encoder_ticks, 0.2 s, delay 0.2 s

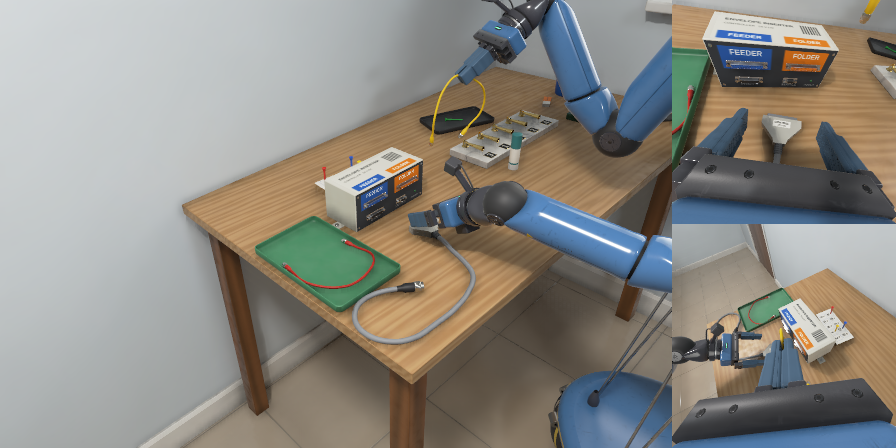R joints 35 17 132 50 -109 151, 515 -325 297, 71 38 -59, 47 -88 0, 4. L joints -31 15 84 29 -47 145, 572 -169 62, 48 -70 -53, -83 -57 0, 94. Torso joints 627. Base. Camera 638 794 681, 12 -82 -56, -99 -11 -6
2448,2245,3548,2612,812,3767,4,1699,2217,3002,2378,1510,3703,94,627,0,0,2048

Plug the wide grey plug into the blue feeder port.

2448,2245,3548,2612,812,3767,0,1700,2217,3002,2379,1510,3703,94,627,0,0,2048
